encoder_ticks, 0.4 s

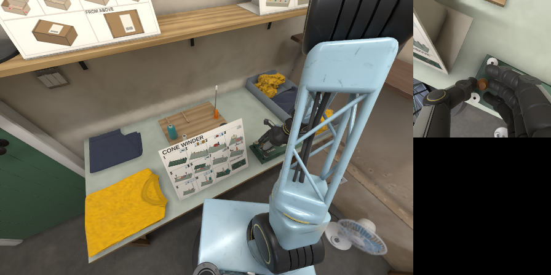R joints -16 23 -39 137 60 39 -36, 507 -65 887, 15 28 -95, 80 -60 -5, 16, tips 0 -20 176, 30 14 177, 0 20 179, -30 13 176. Torso joints 454. Base. Camera 13 210 1596, 59 5 -81, 9 -100 0
1871,2314,1604,3606,2726,2487,1637,16,0,-20,176,30,14,177,0,20,179,-30,13,176,454,0,0,2048

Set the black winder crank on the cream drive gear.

1872,2314,1604,3606,2726,2487,1637,15,0,-20,175,30,14,177,0,20,179,-30,14,176,454,0,0,2048
